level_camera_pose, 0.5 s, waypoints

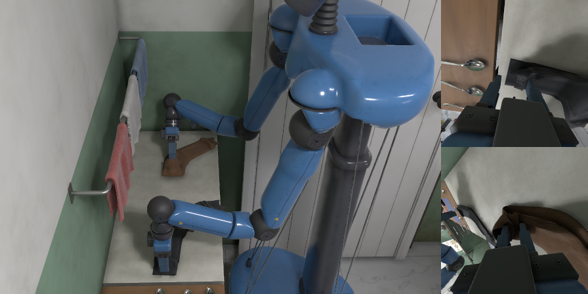R -168 1184 1437, 2 77 -63, -2 63 77, 23. L -151 1179 935, 0 100 0, -3 0 100, 55. Base. Camera 2014, 1 62 79, 100 -2 0
R458796609502577437498563577023 L462795484500600500497500600055 B500500500

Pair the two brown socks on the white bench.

R458783610501579438497562579023 L462782484
